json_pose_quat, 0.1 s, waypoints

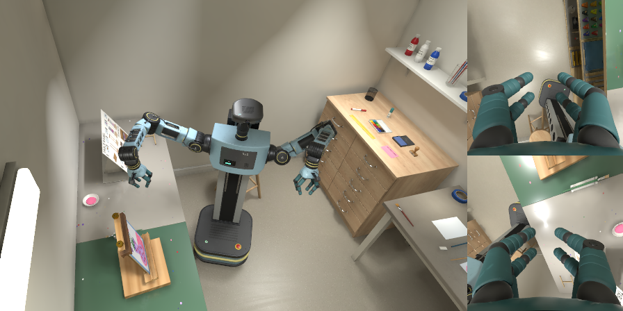R 377 -449 364, -10 17 -98, 11 -98 -18, 27, tips 19 -22 131, 19 22 131, -19 22 131, -19 -22 131. L 340 336 455, 31 0 -95, 26 -96 9, 36, tips 19 26 131, 19 -26 131, -19 -26 131, -19 26 131. Base. Camera 1331 -36 1589, -71 1 -70, -11 99 12
{"right": {"position": [0.377, -0.449, 0.364], "rotation": [0.090, -0.993, -0.057, 0.045], "gripper": 0.027, "thumb": [0.019, -0.022, 0.131], "index": [0.019, 0.022, 0.131], "middle": [-0.019, 0.022, 0.131], "ring": [-0.019, -0.022, 0.131]}, "left": {"position": [0.340, 0.336, 0.455], "rotation": [0.023, 0.979, 0.134, 0.154], "gripper": 0.036, "thumb": [0.019, 0.026, 0.131], "index": [0.019, -0.026, 0.131], "middle": [-0.019, -0.026, 0.131], "ring": [-0.019, 0.026, 0.131]}, "base": [0.000, 0.000, 0.000]}

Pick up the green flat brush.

{"right": {"position": [0.381, -0.480, 0.300], "rotation": [0.066, -0.959, -0.274, 0.018]}, "left": {"position": [0.340, 0.336, 0.456], "rotation": [0.027, 0.978, 0.133, 0.156], "index": [0.019, -0.027, 0.131], "middle": [-0.019, -0.026, 0.132], "ring": [-0.019, 0.026, 0.130]}}
